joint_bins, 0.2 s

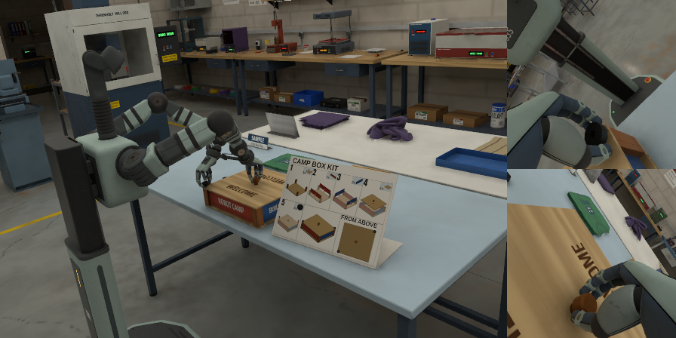R joints 120 32 47 101 35 10 -38, 576 -146 919, 2 2 -100, 96 26 2, 19, tips 12 22 104, 20 53 105, 4 56 105, -8 36 47. L joints 120 -9 28 77 -1 -78 -145, 426 9 909, -1 0 -100, 99 10 -1, 25, tips 11 -20 104, 19 -57 106, 3 -59 106, -8 -37 46. Torso joints 706. Base. Camera -475 -1592 1613, 55 76 -34, 78 -61 -10

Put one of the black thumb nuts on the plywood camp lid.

128 128 128 128 128 128 128 15 128 128 128 128 128 128 128 128 128 128 128 128 122 169 163 153 168 171 167 121 129 133 128 128 121 127 129 121 127 128 128 130 129 128 128 128
